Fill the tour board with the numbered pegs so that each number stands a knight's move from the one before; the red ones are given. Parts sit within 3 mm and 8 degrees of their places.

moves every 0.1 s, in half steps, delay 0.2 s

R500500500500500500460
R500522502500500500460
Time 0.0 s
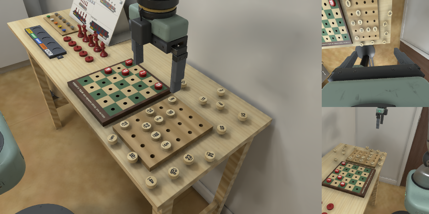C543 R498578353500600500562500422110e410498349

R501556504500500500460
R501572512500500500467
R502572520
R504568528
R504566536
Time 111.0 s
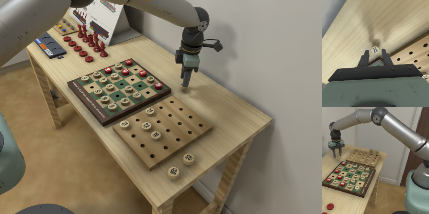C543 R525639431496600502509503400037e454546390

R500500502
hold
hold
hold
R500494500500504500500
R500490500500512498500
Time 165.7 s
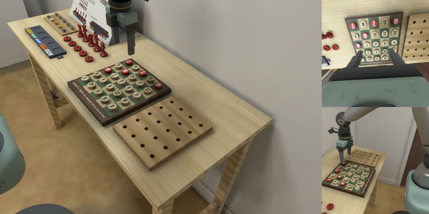C543 R471610435500600500562500422080e418507377

done
